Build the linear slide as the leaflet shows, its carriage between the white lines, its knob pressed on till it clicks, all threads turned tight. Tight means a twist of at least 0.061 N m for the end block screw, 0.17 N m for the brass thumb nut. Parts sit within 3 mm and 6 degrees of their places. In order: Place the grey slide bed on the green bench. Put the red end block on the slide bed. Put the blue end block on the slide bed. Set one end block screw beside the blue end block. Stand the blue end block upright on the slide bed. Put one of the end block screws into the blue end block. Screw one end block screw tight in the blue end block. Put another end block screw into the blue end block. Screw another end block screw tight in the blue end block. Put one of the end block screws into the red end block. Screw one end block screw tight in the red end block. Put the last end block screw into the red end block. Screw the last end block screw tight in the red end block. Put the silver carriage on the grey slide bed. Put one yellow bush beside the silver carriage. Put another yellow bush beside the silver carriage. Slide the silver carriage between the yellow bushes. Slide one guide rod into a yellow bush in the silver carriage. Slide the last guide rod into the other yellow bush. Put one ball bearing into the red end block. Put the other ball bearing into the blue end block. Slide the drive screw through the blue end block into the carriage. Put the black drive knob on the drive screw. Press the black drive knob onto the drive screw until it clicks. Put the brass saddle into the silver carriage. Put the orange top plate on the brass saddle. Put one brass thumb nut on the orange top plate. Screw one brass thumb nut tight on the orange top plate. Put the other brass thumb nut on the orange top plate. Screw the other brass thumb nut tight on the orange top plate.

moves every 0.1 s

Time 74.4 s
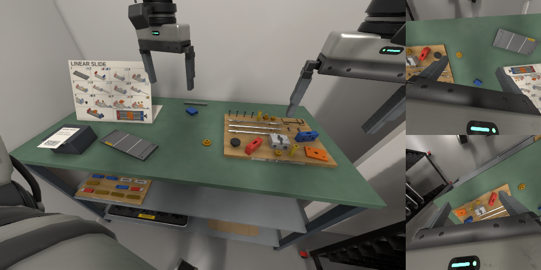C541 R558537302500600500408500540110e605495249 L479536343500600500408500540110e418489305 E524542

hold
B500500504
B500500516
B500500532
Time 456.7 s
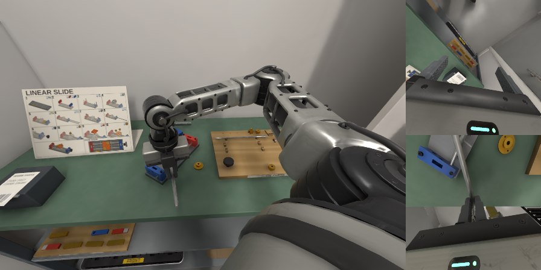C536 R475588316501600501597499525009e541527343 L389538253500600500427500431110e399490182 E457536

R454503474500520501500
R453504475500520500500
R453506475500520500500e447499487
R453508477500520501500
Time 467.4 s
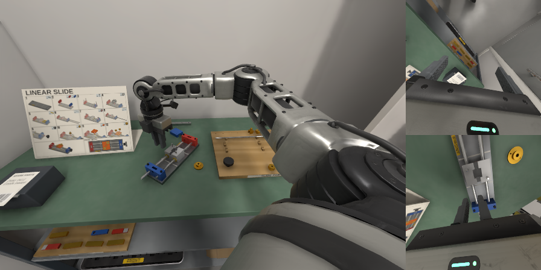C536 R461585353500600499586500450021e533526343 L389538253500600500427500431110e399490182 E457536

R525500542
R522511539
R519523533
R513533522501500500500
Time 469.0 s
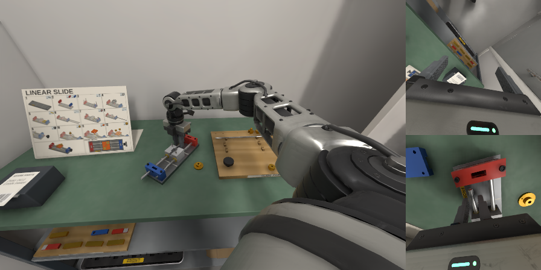C536 R473604373500600500586500450021e537535343 L389538253500600500427500431110e399490182 E457536

hold
hold
R500500500500500500479
hold
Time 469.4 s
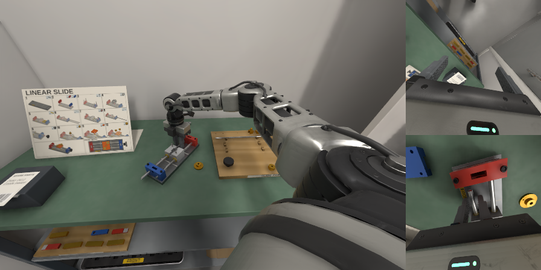C536 R473605373500600500586500450020e537536343 L389538253500600500427500431110e399490182 E457536

hold
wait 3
R500500501
R501499503
R502499504
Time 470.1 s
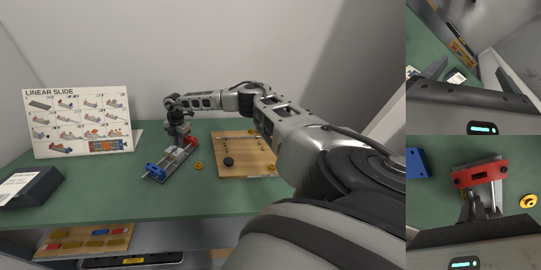C536 R473605373500600500586500450009e537536343 L389538253500600500427500431110e399490182 E457536

R503499505
R503499505
R503499505
R503499505
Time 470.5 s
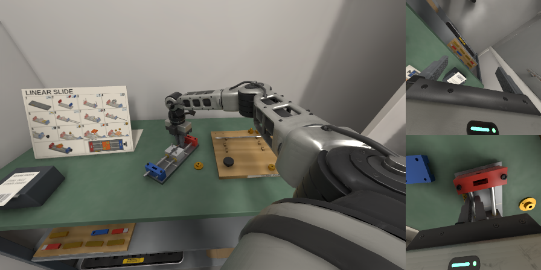C536 R475605376500600500586500450009e537536343 L389538253500600500427500431110e399490182 E457536

R503499504
R503500504
R503500505
R503500505
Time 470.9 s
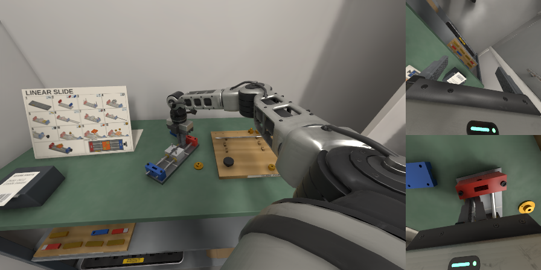C536 R476605378500600500586500450009e538536343 L389538253500600500427500431110e399490182 E457536

R502500504
R502500504
R503500505
R502500504
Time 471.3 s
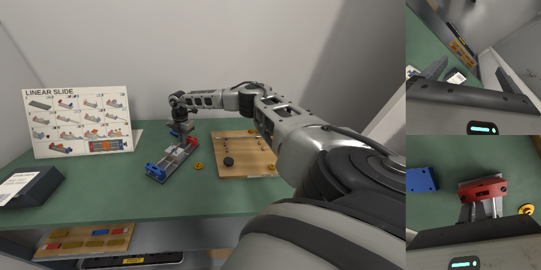C536 R477605380500600500587500450009e537536343 L389538253500600500427500431110e399490182 E457536

hold
hold
R500500500
hold
hold
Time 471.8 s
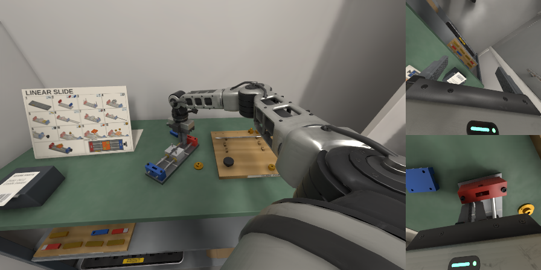C536 R477605380500600500586500450009e537536343 L389538253500600500427500431110e399490182 E457536

hold
R500500501500500500510
hold
hold
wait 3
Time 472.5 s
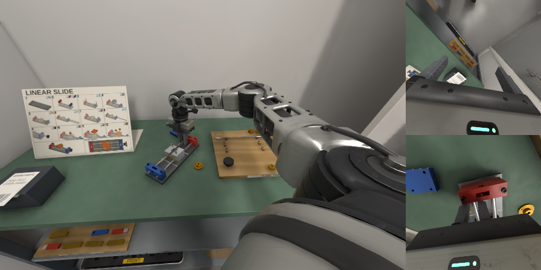C536 R477605380500600500586500450019e537536343 L389538253500600500427500431110e399490182 E457536

R501492501
R501484501
R501480501
R503481501500498500508
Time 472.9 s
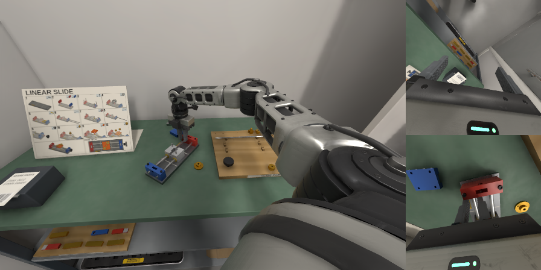C536 R477599380500600500586500450019e538534343 L389538253500600500427500431110e399490182 E457536

R511484504502488500500
R522487507504478500500
R529491508504471500500
R534495508504468499500
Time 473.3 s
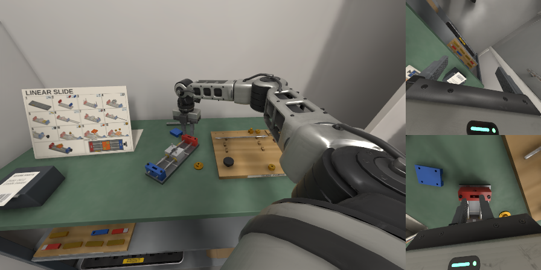C536 R485594383499600504597502477027e547532343 L389538253500600500427500431110e399490182 E457536

R535497508505467498500
R535497507505466497500
R536498506505466497500
R536499505505467497500
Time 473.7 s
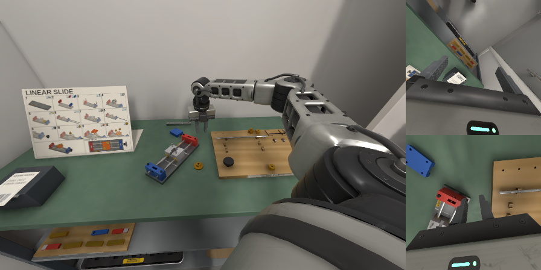C536 R501592386499599512596498527027e562532340 L389538253500600500427500431110e399490182 E457536

R536499505505467496500
R536499504505467495500
R536500503505467494500
R536500503505467494500
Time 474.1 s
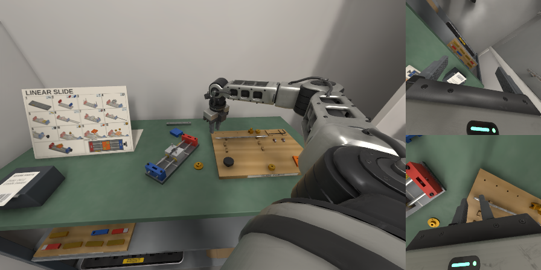C536 R517592388498598519571488570027e576532335 L389538253500600500427500431110e399490182 E457536

R536500502505467493500
R536500502505468492500
R536500501505468492500
R536501500505467492500
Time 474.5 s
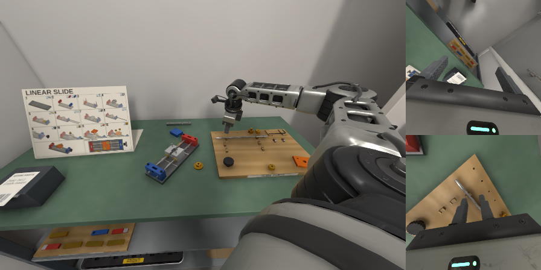C536 R533592389498597525528476593027e587533327 L389538253500600500427500431110e399490182 E457536

R536501499505467491500
R536500499505468490500
R536500499505468490500e520504476
R536501498506468490500e520506474
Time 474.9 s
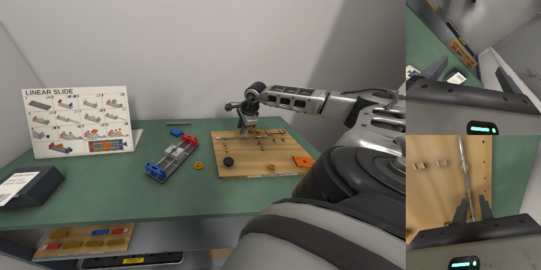C536 R549592388497595532477468592027e598534317 L389538253500600500427500431110e399490182 E457536

R536501497506469489500e519505473
R536501497505469488500e517503474
R536502496505469487500e515502475
R536502495505469487500e514502474
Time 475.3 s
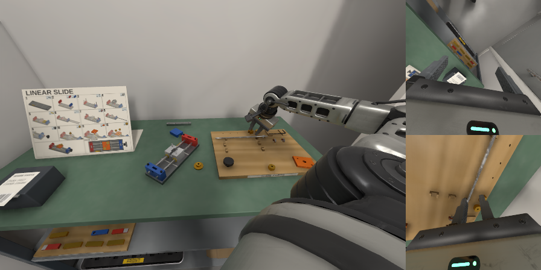C536 R565593387497592539433469568027e605536305 L389538253500600500427500431110e399490182 E457536

R535501495506469486500e513502473
R535501495506470486500
R535503494506470486500
R535503493505470485500
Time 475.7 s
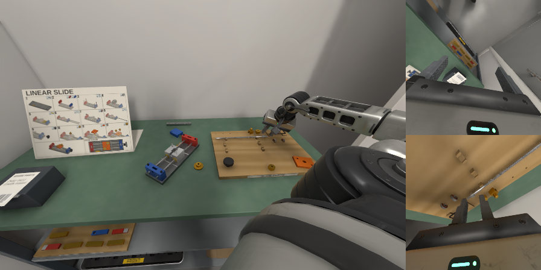C536 R580594384496589546405482527027e611537294 L389538253500600500427500431110e399490182 E457536

R532504493505472485500e507500477
R526506494505476487500e505503481
R515505496503486492500e503501488
hold
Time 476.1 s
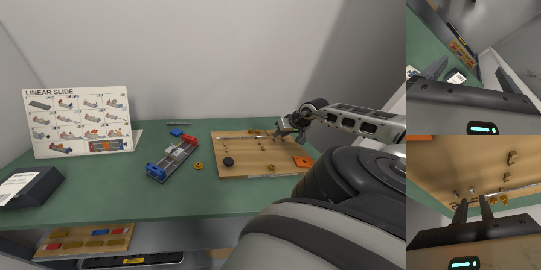C536 R591596382496586550400499494027e613537286 L389538253500600500427500431110e399490182 E457536

R501500500
hold
R500502501
R499511503
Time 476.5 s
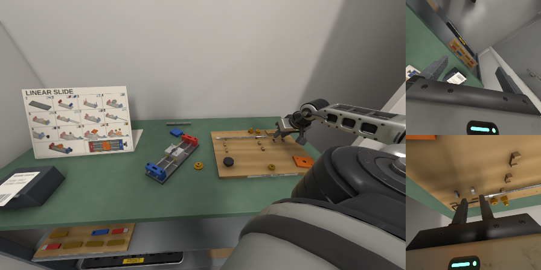C536 R591597382496586550400499493027e613536286 L389538253500600500427500431110e399490182 E457536

R499519505500500499500
R499519505
R500514504
hold
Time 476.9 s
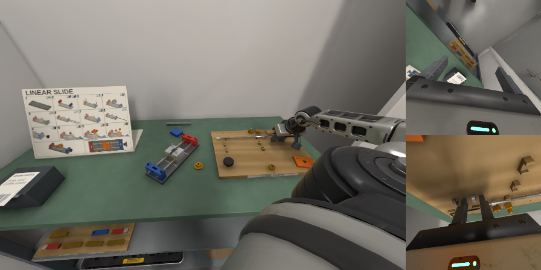C536 R591604384497587550400500493027e612537290 L389538253500600500427500431110e399490182 E457536

R500501500
hold
R500500500500501500473
hold
hold
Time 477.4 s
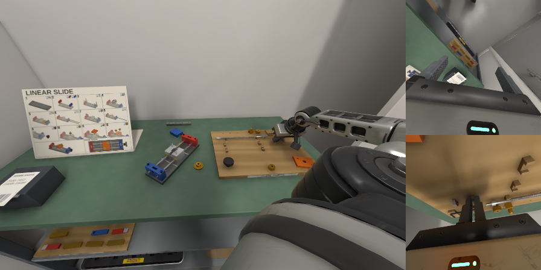C536 R591604384497586550400500494007e612536290 L389538253500600500427500431110e399490182 E457536

hold
hold
hold
R500493500
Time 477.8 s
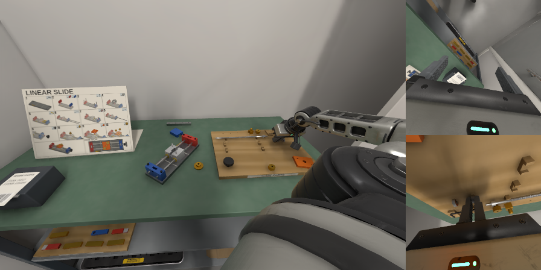C536 R591603384497587550400500494007e612536290 L389538253500600500427500431110e399490182 E457536

R498485500499502501500e501500497
R487477499496510505500e499502503
R473473499494518510500
R461477500493523512500
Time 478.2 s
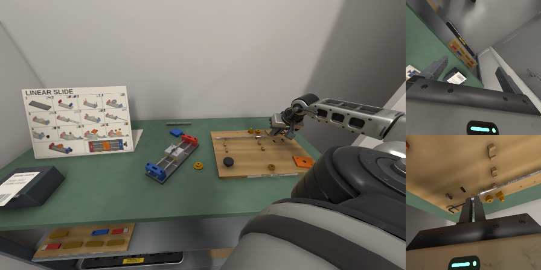C536 R583593384497589545401490513007e611537291 L389538253500600500427500431110e399490182 E457536

R453485500492526512500
R449490500492527511500
R449492500493527511500
R448494500493527511500
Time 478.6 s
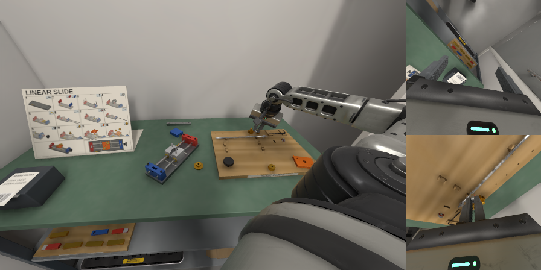C536 R561589384498593535418479552007e606535304 L389538253500600500427500431110e399490182 E457536

R448496499492527510500
R448497500492528509500
R448498500493528508500
R448499499493528507500
